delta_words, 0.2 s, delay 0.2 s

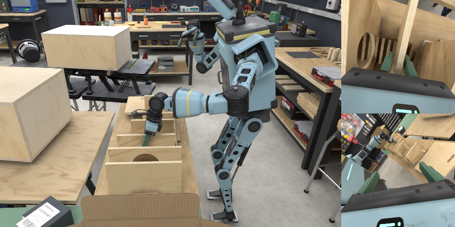R 104 390 1708, -28 38 -88, -78 45 44, 110. L -114 665 982, -32 95 -1, -4 0 100, 30. Base. Camera 1606, 0 47 88, 100 0 0

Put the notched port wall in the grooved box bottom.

R right 0 L down 2 tipaway 0 B500500500
